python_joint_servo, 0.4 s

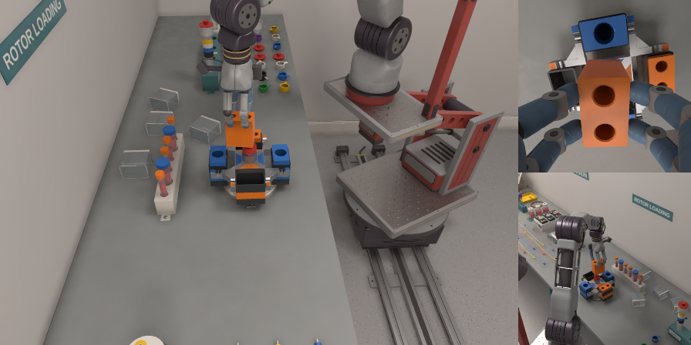R joints -13 24 98 0 58 137, 829 128 231, 0 0 -100, -55 -84 0, 35, tips 18 -25 146, 18 26 146, -18 26 146, -18 -26 146. Torso joints 376. Base. Camera 1157 858 785, -34 -65 -68, -89 46 0
arm.servo_j([-0.235, 0.420, 1.707, -0.003, 1.015, 2.386])
arm.gripper.move(0.035)
arm.move_thumb(0.018, -0.025, 0.146)
arm.move_index(0.018, 0.026, 0.146)
arm.move_middle(-0.018, 0.026, 0.146)
arm.move_ring(-0.018, -0.026, 0.146)
torso.move(0.376)
base.move(0.000, 0.000, 0.000)

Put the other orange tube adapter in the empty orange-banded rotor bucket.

arm.servo_j([-0.350, 0.513, 1.633, 0.001, 0.990, 2.364])
arm.gripper.move(0.020)
arm.move_thumb(0.018, -0.009, 0.141)
arm.move_index(0.018, 0.003, 0.139)
arm.move_middle(-0.018, 0.004, 0.138)
arm.move_ring(-0.018, -0.005, 0.139)
